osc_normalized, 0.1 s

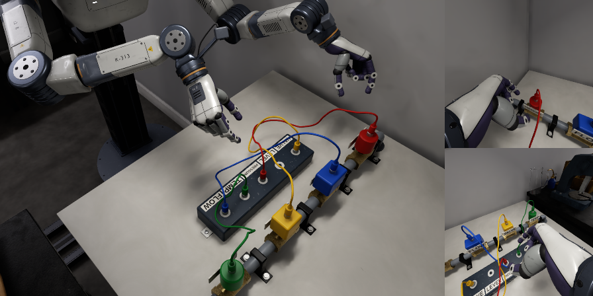R 718 0 241, 39 49 -78, 74 -67 -5, 34, tips 15 13 124, 15 80 125, 6 43 74, -10 40 66, -21 39 60. L 793 327 231, 51 -26 -82, -59 -80 -11, 34, tips 15 -13 124, 15 -80 125, 6 -43 74, -10 -40 66, -21 -39 59. Base. Camera 1125 -356 807, -51 39 -76, 61 79 0

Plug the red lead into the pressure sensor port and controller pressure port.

[-0.080, -0.041, 0.064, 0.000, 0.000, 0.000, 0.30, 0.000, 0.000, 0.000, 0.000, 0.000, 0.000, 0.000, 0.000, 0.000, 0.000, 0.000, 0.000, 0.000, 0.000, 0.000, -0.042, -0.003, 0.021, 0.000, 0.000, 0.000, 0.30, 0.000, 0.000, 0.000, 0.000, 0.000, 0.000, 0.000, 0.000, 0.000, 0.000, 0.000, 0.000, 0.000, 0.000, 0.000, 0.000, 0.000, 0.000]
